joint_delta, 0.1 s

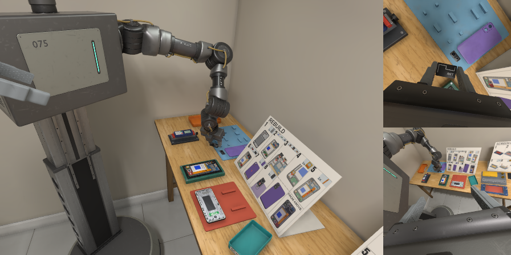R joints 81 60 -34 140 -65 30 -68, 369 -168 590, 10 81 -57, 99 -14 -3, 110. L joints 71 58 -124 105 -67 -37 61, 319 530 87, -6 44 -90, 99 13 0, 47. Torso joints 915. Base. Camera 805 -266 719, -54 67 -51, 77 64 2

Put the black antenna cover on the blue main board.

L500466496527494455460495 B500500500
